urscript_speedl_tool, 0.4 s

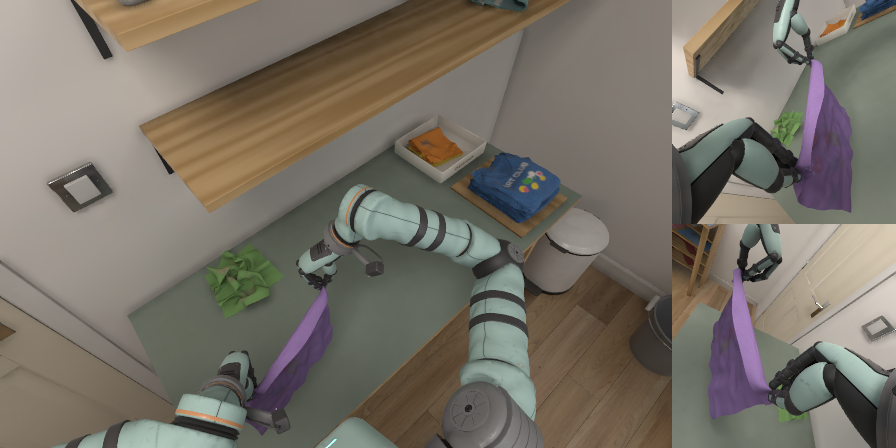R -77 647 370, 0 100 0, -99 0 -13, 0, tips 12 29 104, 19 39 104, 3 38 104. L -187 648 185, 0 100 0, 21 0 -98, 0, tips 12 -25 104, 18 -37 104, 4 -38 105. Base. Camera 1720, -5 78 62, 100 7 0

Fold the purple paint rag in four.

speedl(in_tool([0.000, 0.000, 0.000, 0.00, 0.00, 0.00]), a=5) # right
rq_move(254) # right
set_thumb([0.000, 0.000, 0.000]) # right
set_index([0.000, 0.000, 0.000]) # right
set_middle([0.000, 0.000, 0.000]) # right
speedl(in_tool([0.000, 0.000, 0.000, 0.00, 0.00, 0.00]), a=5) # left
rq_move(255) # left
set_thumb([0.000, 0.000, 0.000]) # left
set_index([0.000, 0.000, 0.000]) # left
set_middle([0.000, 0.000, 0.000]) # left
set_base([0.000, 0.000, 0.000])
